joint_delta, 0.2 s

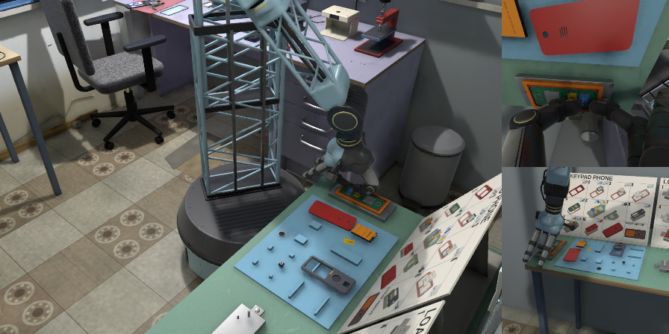R joints 25 83 39 102 108 -29 22, 610 134 28, -11 22 -97, -82 -58 -4, 11, tips 0 -18 158, 30 123 159, 0 16 160, -30 121 160. Torso joints 789. Camera 1421 -355 798, -77 20 -61, 26 97 0

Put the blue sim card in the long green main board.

R502501501499501499497504t500497500i500502498m500501500r500503497
